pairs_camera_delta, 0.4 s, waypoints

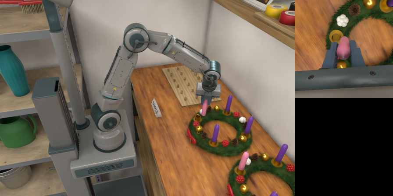R 293 21 1167, 7 61 79, 98 11 -17, 21. Base. Camera 909, -2 -79 -61

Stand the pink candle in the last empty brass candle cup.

position x=-22 y=+3 z=+14 grip=-2 | base forward=+0 left=+0 turn_left=+0.0
